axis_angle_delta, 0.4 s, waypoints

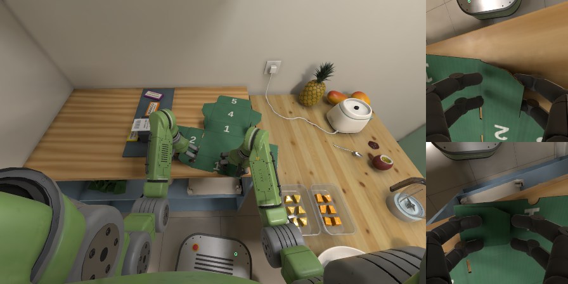R 450 -22 11, 3 26 -97, 10 96 26, 37, tips 18 -27 131, 18 26 131, -18 26 131, -18 -27 131. L 469 185 14, -2 -24 -97, 10 97 -24, 37, tips 18 26 131, 18 -26 131, -18 -26 131, -18 27 131. Base. Head 8 56. Camera 100 10 722, 56 8 -83, 14 -99 0

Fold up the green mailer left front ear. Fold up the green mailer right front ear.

right position: 0.0 0.0 -0.9; rotation: 0.94 0.23 0.26 0.8; gripper: 4.2; thumb: 0.0 -0.4 0.4; index: 0.0 0.0 0.0; middle: 0.0 0.0 0.0; ring: 0.0 -0.6 0.4
left position: -0.2 -2.9 2.9; rotation: 1.00 -0.05 0.01 2.1; gripper: 3.7; thumb: 0.0 0.0 0.0; index: 0.0 0.0 0.0; middle: 0.0 0.0 0.0; ring: 0.0 0.0 0.0
base: 0.0 0.0 0.0
